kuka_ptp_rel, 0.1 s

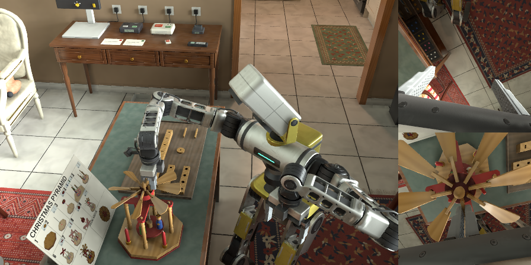R joints 116 52 -101 99 107 -97 -82, 441 -250 1083, -1 0 -100, -78 -63 0, 5. L joints 117 60 -80 121 -59 111 -112, 311 230 1150, 0 0 -100, 0 100 0, 110. Torso joints 415. Base. Camera 1022 627 2097, -54 -59 -60, -72 69 -2

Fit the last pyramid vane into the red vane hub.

R: PTP_REL {A1 -0.25, A2 0.11, A3 -0.05, A4 0.13, A5 -0.21, A6 0.23, A7 -0.01}
R: GRIP(0.0)
